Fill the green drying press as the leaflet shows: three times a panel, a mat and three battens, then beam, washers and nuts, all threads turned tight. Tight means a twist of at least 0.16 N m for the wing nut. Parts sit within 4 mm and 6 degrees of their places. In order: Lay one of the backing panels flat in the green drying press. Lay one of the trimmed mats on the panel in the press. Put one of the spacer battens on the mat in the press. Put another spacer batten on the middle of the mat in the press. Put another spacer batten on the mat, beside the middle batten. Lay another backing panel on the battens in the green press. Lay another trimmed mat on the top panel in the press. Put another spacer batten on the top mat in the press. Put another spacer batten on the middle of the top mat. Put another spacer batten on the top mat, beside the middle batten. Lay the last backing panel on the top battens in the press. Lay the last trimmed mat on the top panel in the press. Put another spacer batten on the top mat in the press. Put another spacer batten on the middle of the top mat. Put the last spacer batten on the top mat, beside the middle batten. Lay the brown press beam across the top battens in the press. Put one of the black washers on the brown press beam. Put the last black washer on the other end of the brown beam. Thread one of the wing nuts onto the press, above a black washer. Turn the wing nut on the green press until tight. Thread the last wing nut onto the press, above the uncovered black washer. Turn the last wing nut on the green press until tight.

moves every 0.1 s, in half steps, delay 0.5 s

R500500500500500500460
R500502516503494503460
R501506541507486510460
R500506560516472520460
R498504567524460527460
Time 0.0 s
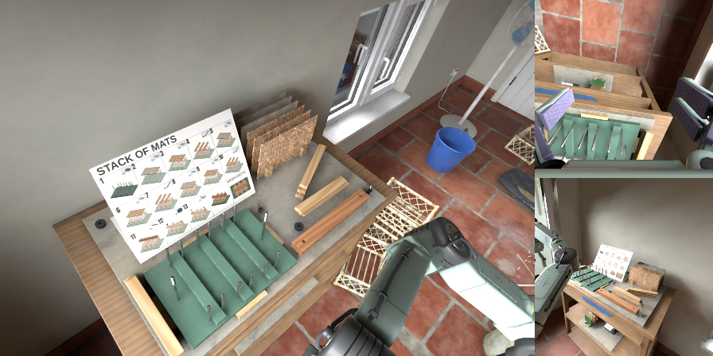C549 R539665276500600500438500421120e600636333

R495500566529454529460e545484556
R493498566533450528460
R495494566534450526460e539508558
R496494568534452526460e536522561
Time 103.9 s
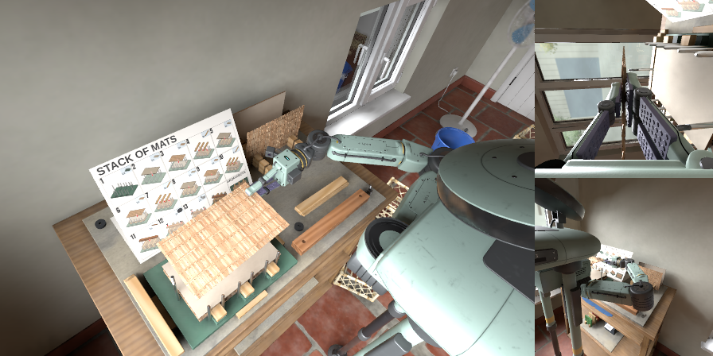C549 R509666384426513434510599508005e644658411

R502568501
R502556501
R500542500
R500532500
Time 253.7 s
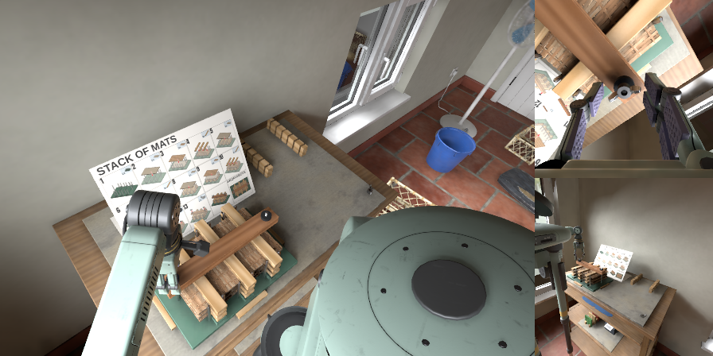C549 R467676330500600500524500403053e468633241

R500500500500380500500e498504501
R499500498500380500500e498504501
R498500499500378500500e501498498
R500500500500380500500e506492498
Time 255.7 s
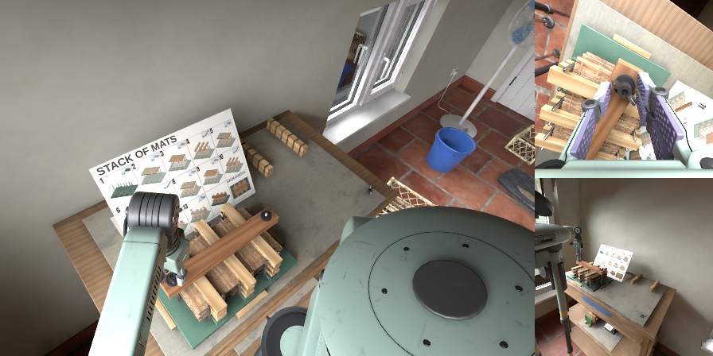C549 R466676329500600500406500534027e472628240

hold
hold
R500498500500510500500
R499498498500552500500
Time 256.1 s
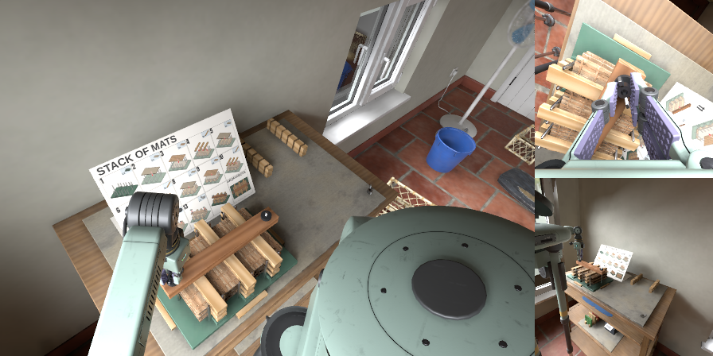C549 R467676329500600500406500534016e472628240

R499500498500596500500e449562510
R500500500500616500500
R500500500500618500500
R500500500500618500500e469542515
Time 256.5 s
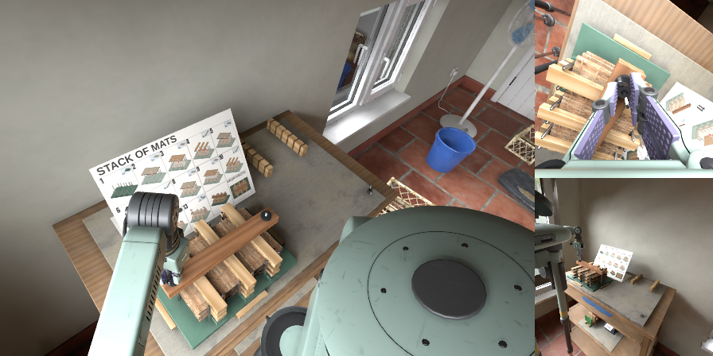C549 R467676329500600500409500541015e472628240

R500500500500620500500e490516507
R500500500500618500500e499502502
R500500500500620500500e501498502
R500500500500618500500e502496499
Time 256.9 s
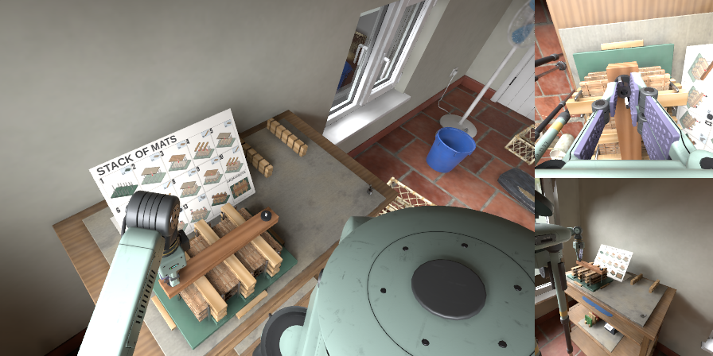C549 R466676329500600500460500591015e461642243

R500500500500620500500e504494499
R501500502500620500500e504494499
R501500502500622500500e501496502
R501500502500620500500e499500502
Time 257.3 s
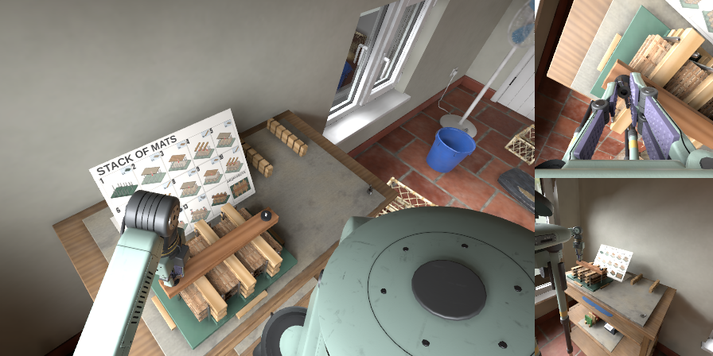C549 R466676329500600500547500588015e459644244

R501500502500618500500e497504503
R502500501500622500500e495506504
R502500501500622500500e496504501
R502500501500620500500e498502501
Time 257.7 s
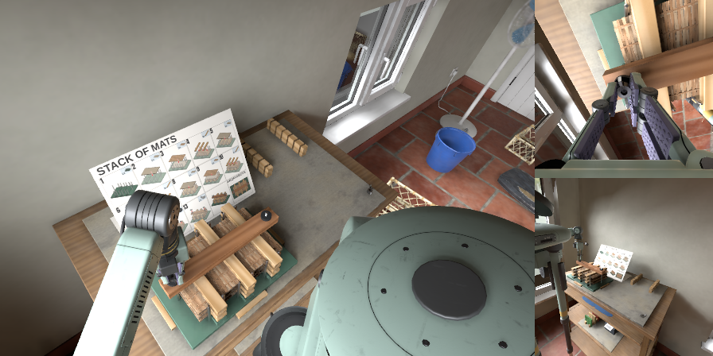C549 R466676329500600500600500508015e460643244

R502500501500620500500e501498498
R502500499500622500500e503496497
R502500499500620500500e503496497
R502500499500622500500e501498498
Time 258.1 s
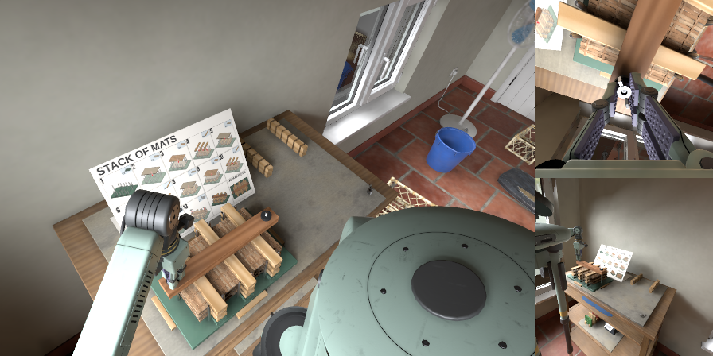C549 R466676330500600500576500435015e459644244

R502500499500620500500e499502498
R502500499500618500500e499504498
R502500499500620500500e492514502
R502500499500620500500e491514505
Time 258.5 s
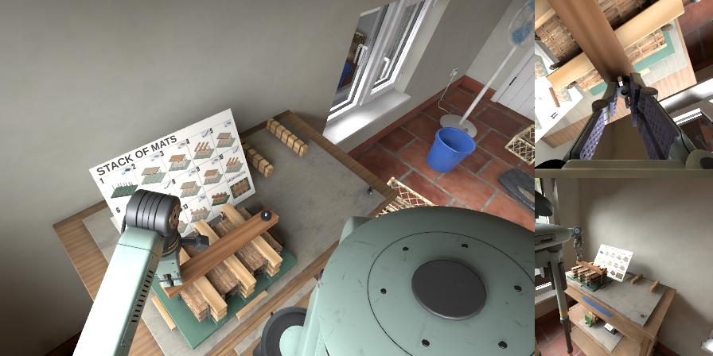C549 R467676329500600500496500400015e460644244

R501500498500614500500e482528511
R502500499500572500500
R502498499499524498500
hold
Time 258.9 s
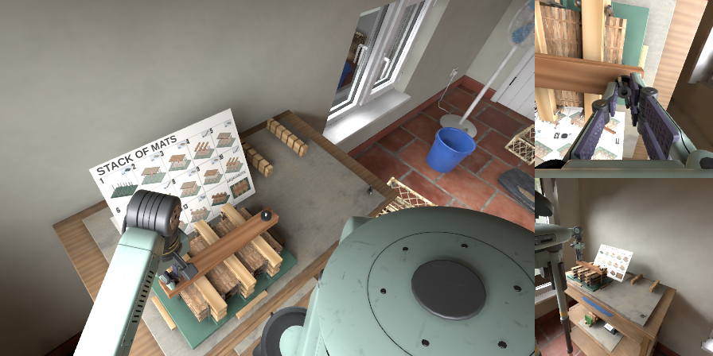C549 R467676329500600500420500439015e459645245

hold
R502498499500500500538
hold
hold
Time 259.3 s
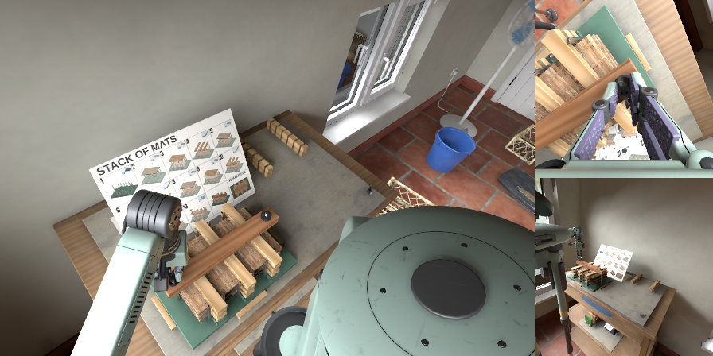C549 R467676329500600500401500490015e456649246

hold
hold
hold
hold
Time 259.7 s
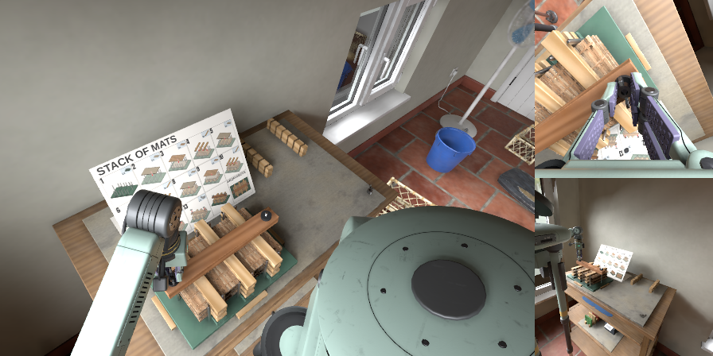C549 R467676329499600500401499490022e456649246

hold
R500502500500492500500
R500500500500450500500e522468483
R500500500500406500500
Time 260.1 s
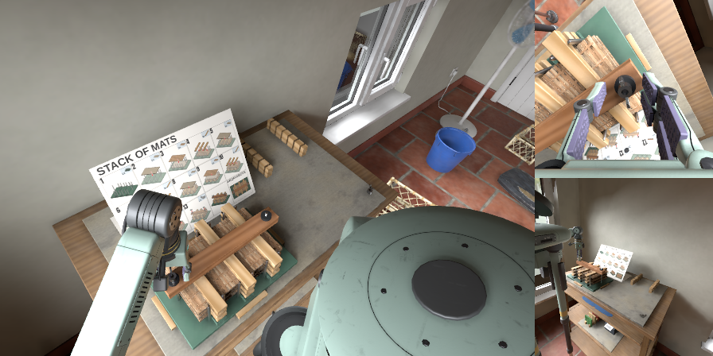C549 R467676329500600500401500490054e456649246

R500498500500384500500e553426473
R500500500502382499500
R500500500502378499500e536458486
R501500502500380500500e510488497
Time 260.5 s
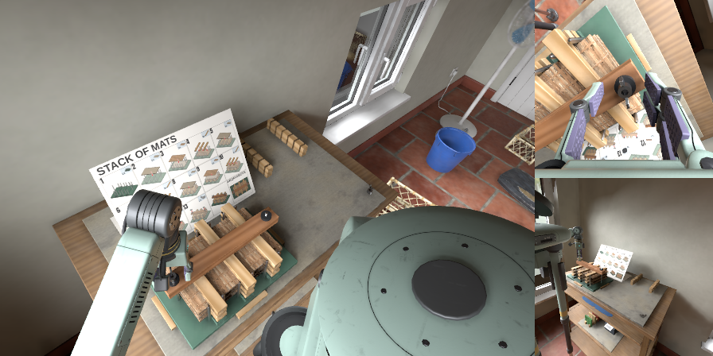C549 R467676329500600500406500465054e458646245

R499500502500382500500e497502503
R498500501500380500500e496504501
R498500501500378500500e499502498
R498500501500380500500e500500500
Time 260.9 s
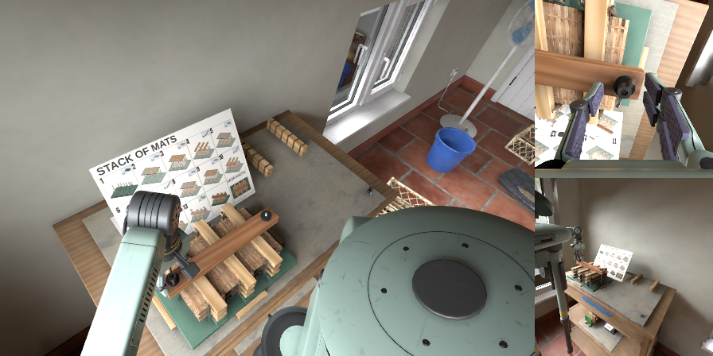C549 R467676329500600500458500409054e468633241

R498500501500380500500e496504501
R500500500500382500500e496506499
R500500500500380500500e499502498
R499500498500382500500e504498499
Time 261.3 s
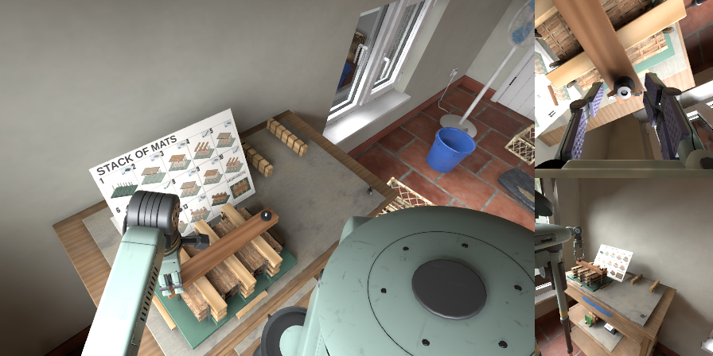C549 R467676330500600500544500410054e467633241

R499500498500382500500e498504499
R499500498500378500500e498504501
R500500500500378500500e502498499
R500500500500378500500e506494498
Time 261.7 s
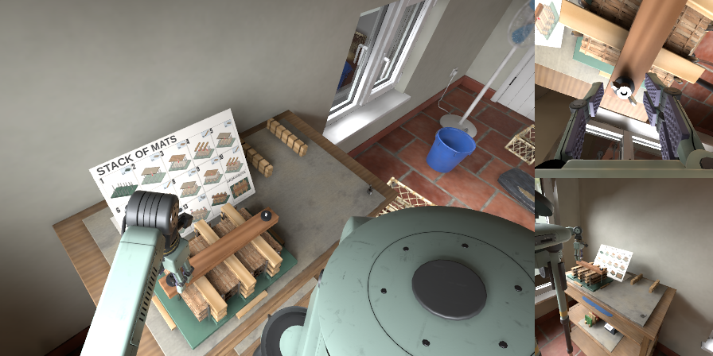C549 R467676330500600500598500479054e467634241

R500498500500382500500e506492498
R499500498500380500500e500500500
R499500498500380500500e498504501
R500500500500382500500e502500499
